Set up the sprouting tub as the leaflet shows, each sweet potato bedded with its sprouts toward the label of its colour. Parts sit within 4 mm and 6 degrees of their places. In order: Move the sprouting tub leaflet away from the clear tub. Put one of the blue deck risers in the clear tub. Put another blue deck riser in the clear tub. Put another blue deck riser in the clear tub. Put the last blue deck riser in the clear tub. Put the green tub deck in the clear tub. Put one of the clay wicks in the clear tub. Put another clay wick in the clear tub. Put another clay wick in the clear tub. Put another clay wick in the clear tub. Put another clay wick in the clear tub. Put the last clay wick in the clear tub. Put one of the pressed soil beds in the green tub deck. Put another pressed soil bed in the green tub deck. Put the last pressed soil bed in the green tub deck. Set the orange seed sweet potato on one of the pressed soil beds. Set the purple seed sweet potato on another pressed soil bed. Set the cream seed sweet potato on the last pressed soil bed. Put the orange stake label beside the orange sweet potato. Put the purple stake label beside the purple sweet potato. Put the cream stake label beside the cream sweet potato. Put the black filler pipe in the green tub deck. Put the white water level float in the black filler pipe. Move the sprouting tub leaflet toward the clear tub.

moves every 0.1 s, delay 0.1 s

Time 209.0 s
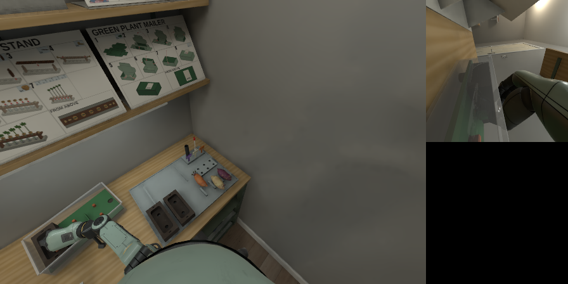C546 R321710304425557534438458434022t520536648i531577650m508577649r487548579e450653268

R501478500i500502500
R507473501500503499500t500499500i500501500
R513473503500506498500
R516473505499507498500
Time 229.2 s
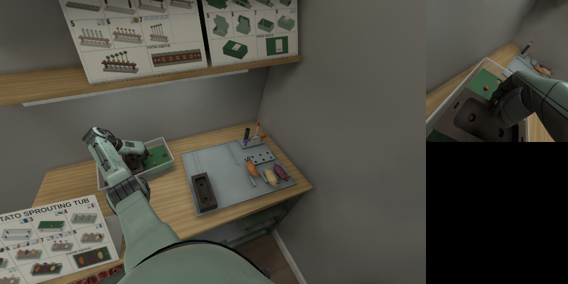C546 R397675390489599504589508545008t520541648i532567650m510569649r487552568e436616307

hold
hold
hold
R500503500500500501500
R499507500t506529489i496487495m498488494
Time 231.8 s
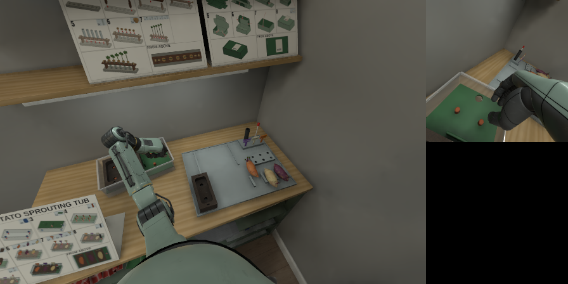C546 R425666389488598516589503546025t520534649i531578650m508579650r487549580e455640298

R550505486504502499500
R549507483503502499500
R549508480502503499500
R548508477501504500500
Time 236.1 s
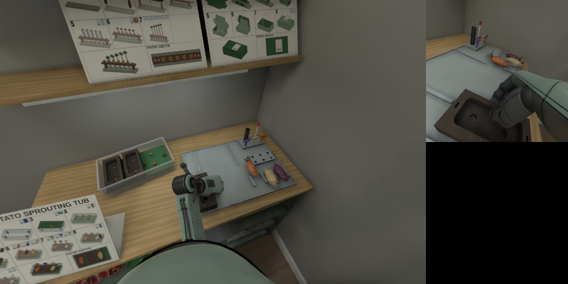C546 R496686353491597524596502530008t519542648i531570650m508571650r487549578e494667251

R500489500i497481492m499483492r500500497
R500477500r500500497
R499466501501500500500t505535484r500501497
R496460505501499500500
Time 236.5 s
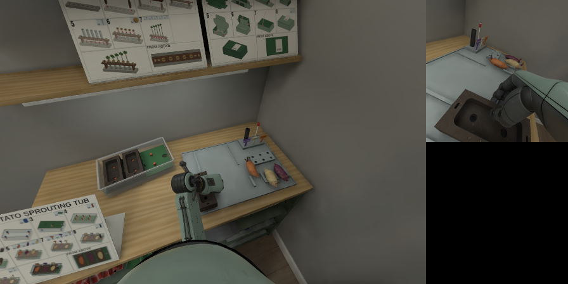C546 R496682353491597524596502530008t519543648i531569650m508570649r487549573e493667253

R486466519503497499500r500501497
R476475532504495499500
R470482538504495500500r500501497
R466485538503496500500
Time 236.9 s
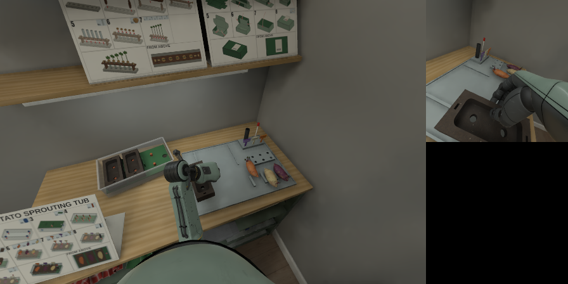C546 R490667361491596528594499534008t519543648i531569650m508570649r487550570e489665265

R465486535502496500500
R464486533501497501500
R461487531500497501500
R459489529499497501500
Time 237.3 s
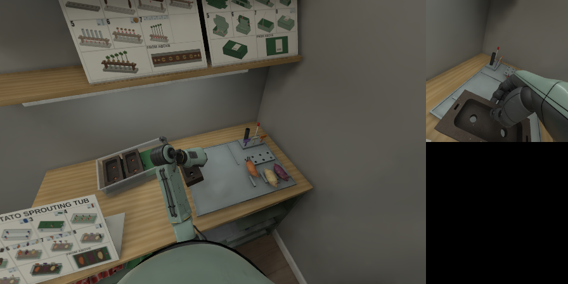C546 R474661377490595530592498539008t519542648i531569650m508570649r487551568e480659280

R457490527499497501500
R455490525499497501500
R454490522498497501500
R453490521498497501500
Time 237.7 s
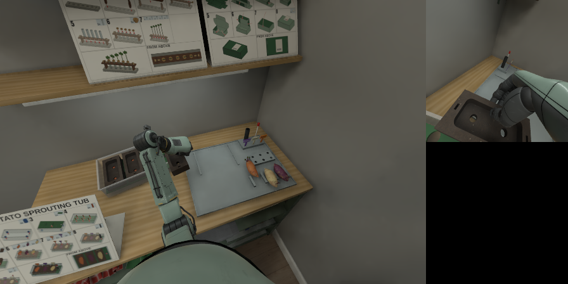C546 R455657389489596527591498542008t519542648i531569650m508570649r487551568e470650292

R452491520498498501500
R452492518498498501500
R452496516499497502500
R456502514499497502500
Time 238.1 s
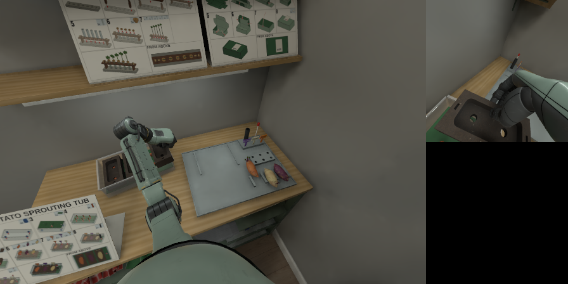C546 R434654398488597523589500545008t519542648i531569650m508570649r487551568e457638302

R469511510
R484519505
R495518501
R500512500
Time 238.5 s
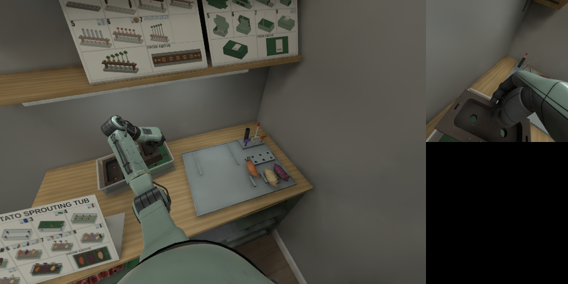C546 R419659403487597522588501548008t519542648i531569650m508570649r487551568e450630305

R501506500
R501503499
hold
hold
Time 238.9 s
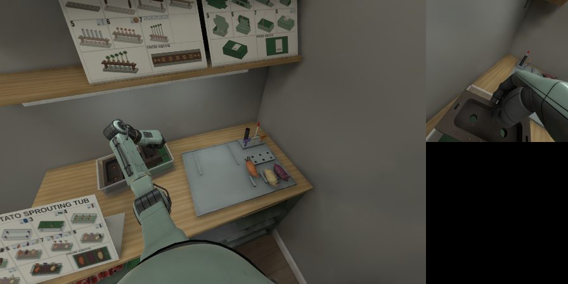C546 R419663403486597522588501548008t519542648i531569650m508570649r487551568e451631305

Rt506536484m499484492r500501499
R500499500
hold
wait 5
R501499500498500502500
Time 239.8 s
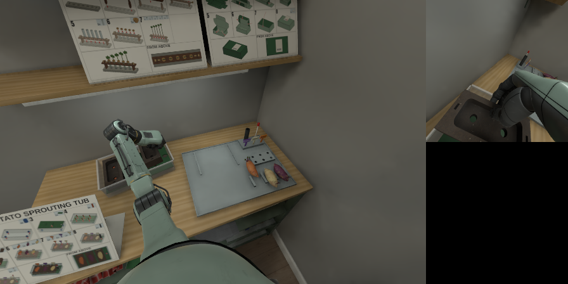C546 R419663403486597522588502548008t519542648i531569650m508570649r487552567e451631305

R501500500497500503500
R502500500497501504500
R502501500497501504500
R501505500
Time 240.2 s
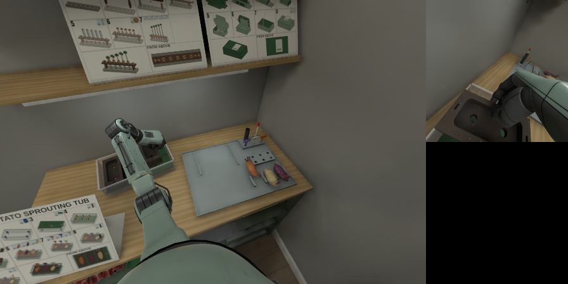C546 R419664403483597519588506547008t519542648i531569650m508570649r487552567e451631306

R501509500
R500512499500500501500
R500513499
R501513500
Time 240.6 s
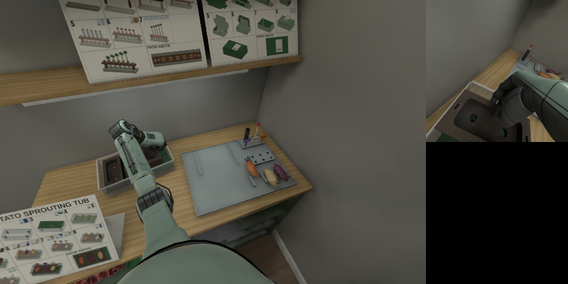C546 R419668403481597518588509547008t519542648i531569650m508570649r487552567e452632306

R501513500
R500512499
R500510499
R500506499
